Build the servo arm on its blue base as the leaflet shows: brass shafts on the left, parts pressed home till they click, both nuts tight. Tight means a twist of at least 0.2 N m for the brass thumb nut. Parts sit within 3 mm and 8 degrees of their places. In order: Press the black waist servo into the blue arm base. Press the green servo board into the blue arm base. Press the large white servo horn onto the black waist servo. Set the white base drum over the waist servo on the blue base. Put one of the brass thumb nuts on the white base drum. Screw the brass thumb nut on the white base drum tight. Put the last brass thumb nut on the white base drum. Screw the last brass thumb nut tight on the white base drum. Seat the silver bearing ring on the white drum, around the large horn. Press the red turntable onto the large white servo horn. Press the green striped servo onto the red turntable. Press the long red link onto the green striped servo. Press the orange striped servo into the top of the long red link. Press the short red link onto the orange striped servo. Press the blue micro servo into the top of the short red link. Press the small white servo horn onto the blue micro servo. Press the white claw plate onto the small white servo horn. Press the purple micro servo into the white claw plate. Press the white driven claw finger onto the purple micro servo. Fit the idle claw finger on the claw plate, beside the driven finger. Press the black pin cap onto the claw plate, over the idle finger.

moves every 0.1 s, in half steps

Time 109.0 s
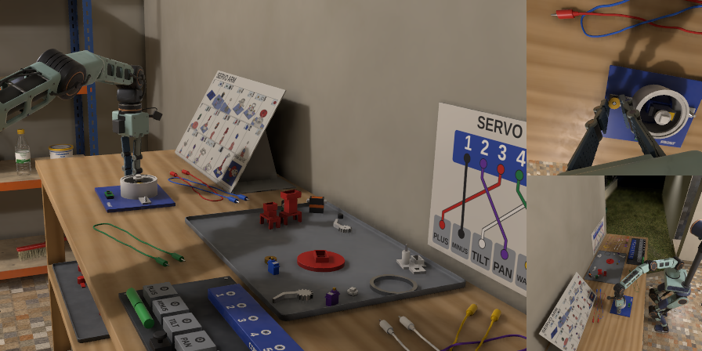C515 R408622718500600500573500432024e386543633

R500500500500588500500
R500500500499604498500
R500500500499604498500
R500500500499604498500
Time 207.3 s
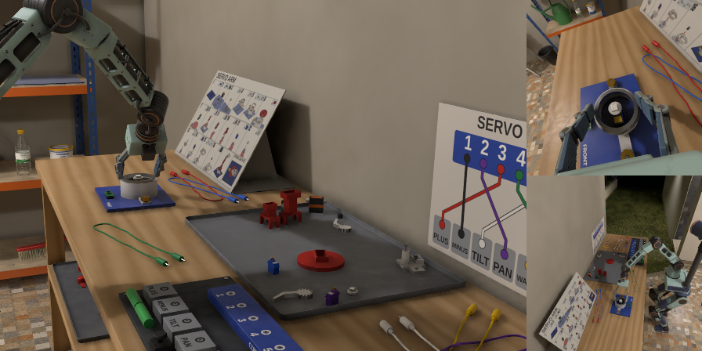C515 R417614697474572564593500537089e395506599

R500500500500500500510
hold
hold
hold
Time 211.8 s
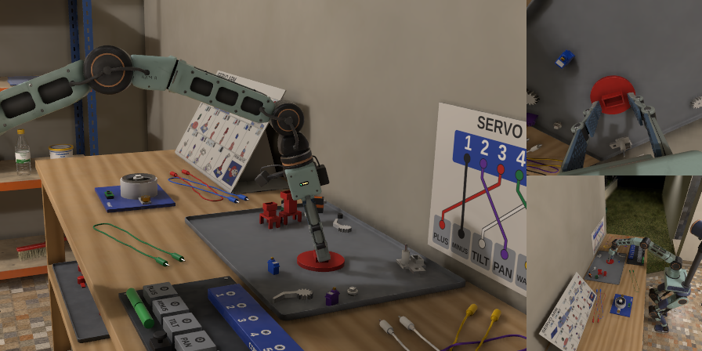C515 R533623583529596501496500600061e429534571

R500506500
R500502500
hold
R500500500499500498460
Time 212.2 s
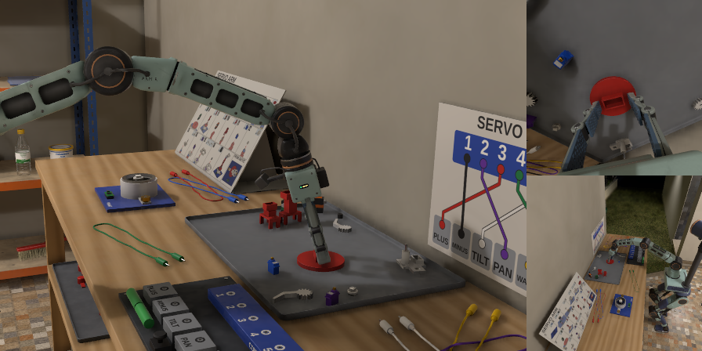C515 R533624582529596501496500600061e429534571

R500500500499500498460
R500500500500500500460
R500500500500500500460
R500500500500500500490
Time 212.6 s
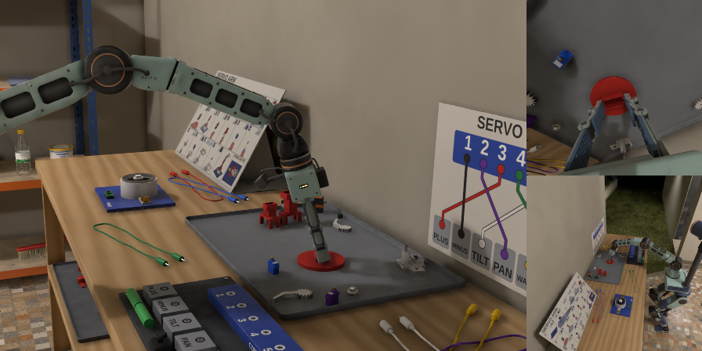C515 R533624583530596501496500600043e429534572

R500500500500500500490
R500500500500500500490
hold
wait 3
R497478502
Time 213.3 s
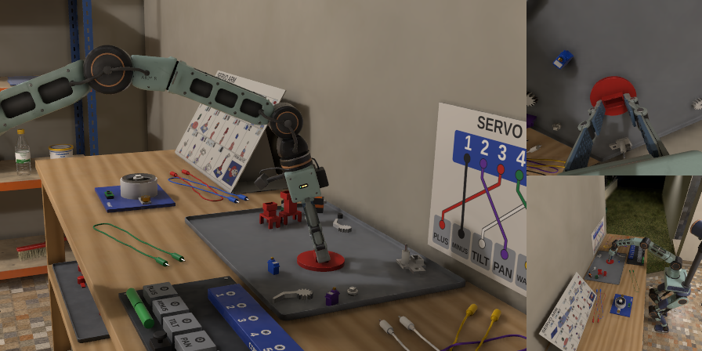C515 R533624583529596501496500600043e429534572

R491456508501498502500
R472442527500494500500e473452517
R451448550500488500500
R429452571500476500500
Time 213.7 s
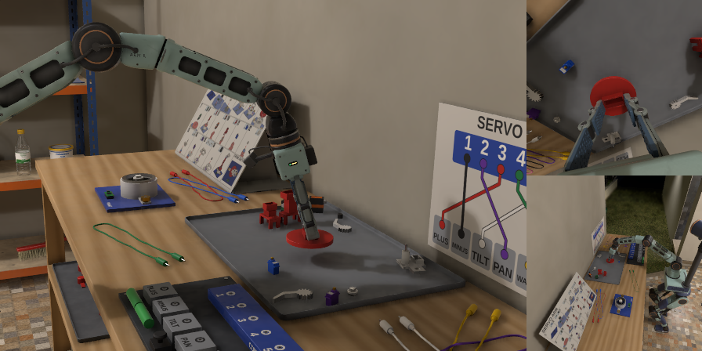C515 R526613590530595503489500599043e423524574

R419458581499468503500
R412466585499462503500
R411472590499458503500
R410476589501454502500
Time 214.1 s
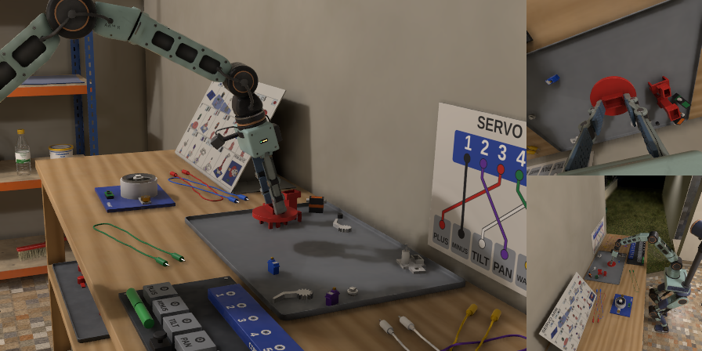C515 R507606609528595511460501592043e411508577

R410480589501452502500
R410482589501450502500
R409484592499448503500
R412486589499448503500
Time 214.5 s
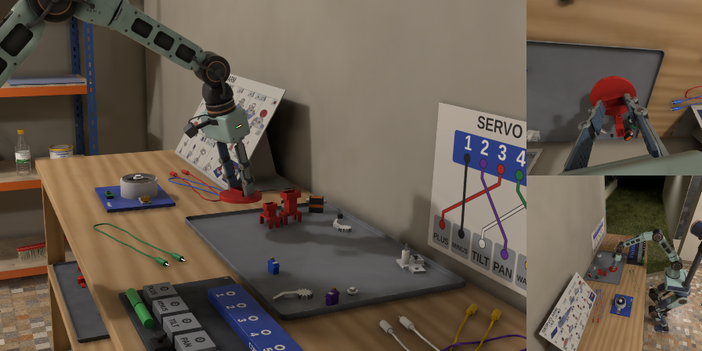C515 R487602629521596520429501570043e402500577

R411488590501446502500
R408488590501446502500
R408490590501446502500
R408492590501446502500
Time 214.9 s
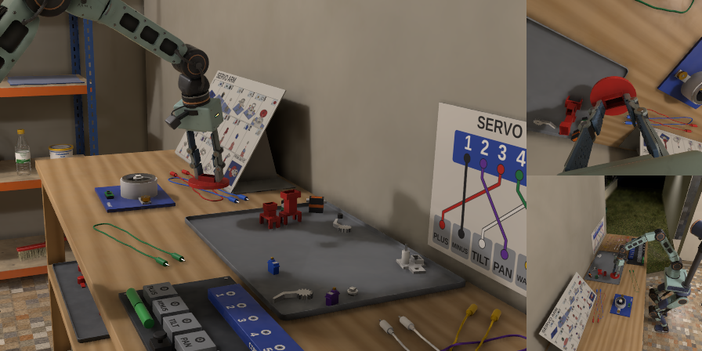C515 R467600648511596527407501536043e397497579

R410494589501448502500
R410496589501450502500
R411498590501450502500
R411498588501452502500
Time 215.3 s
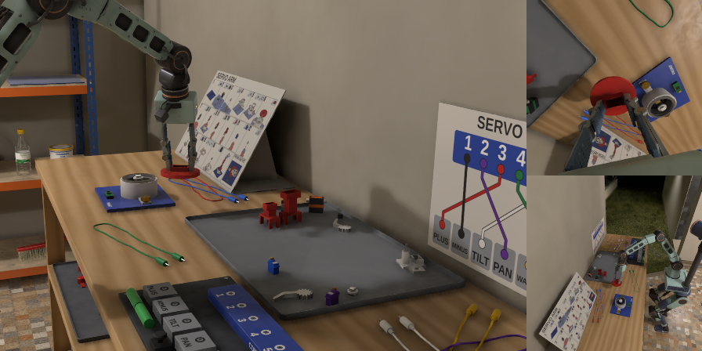C515 R447599667500596529400500499043e396498583

R408500590501454502500
R408504590501460502500
R411508588500464500500
R417512582500468500500
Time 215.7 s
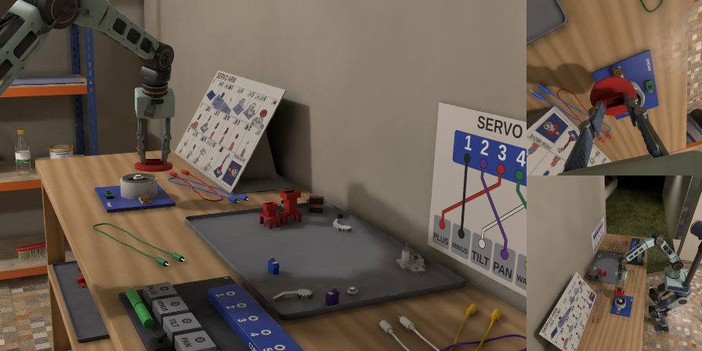C515 R428600686491596527405500469043e396503593

R428514570502476499500
R447520551503488501500
R467522533
R484522515
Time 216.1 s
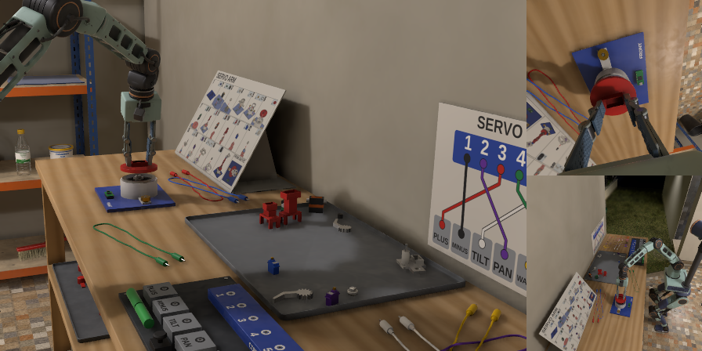C515 R417604696489596527408500462043e395507601

R496516505
R500508500
hold
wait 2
R502502499
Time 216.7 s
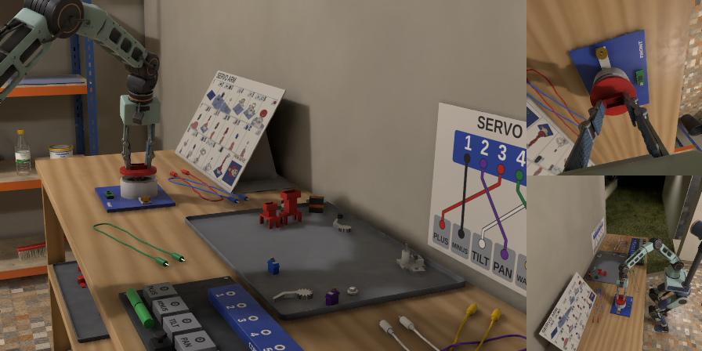C515 R417606697489596527407500462043e395508602

R502506499
R500510500
R500512500
R500510500
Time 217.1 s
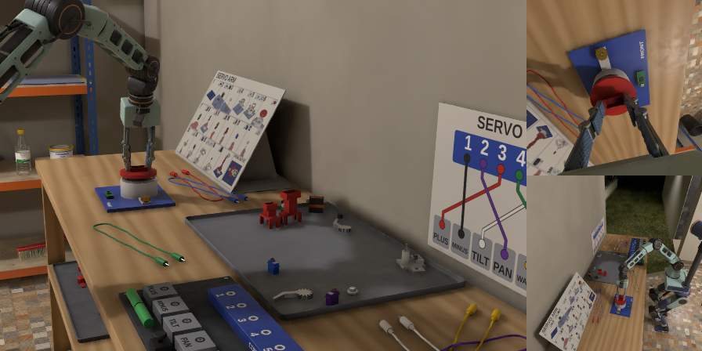C515 R417608697489596527407500462043e395508602

R500510500
R500508500
hold
hold
